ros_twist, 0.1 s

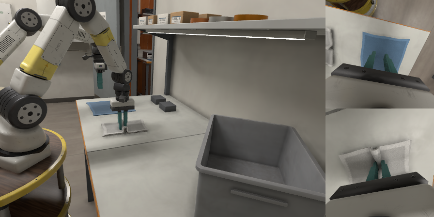R 477 -310 18, 1 0 -100, -70 72 -1, 14. L 669 -36 154, 0 0 -100, 72 70 0, 30. Camera -386 -834 473, 89 32 -33, 36 -93 6

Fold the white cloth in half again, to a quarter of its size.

right_twist: {linear: {x: -0.008, y: 0.017, z: 0.039}, angular: {x: 0.07, y: 0.04, z: 0.00}}
right_gripper: {position: 0.007}
left_twist: {linear: {x: 0.002, y: 0.003, z: -0.001}, angular: {x: 0.00, y: 0.00, z: 0.00}}
left_gripper: {position: 0.030}
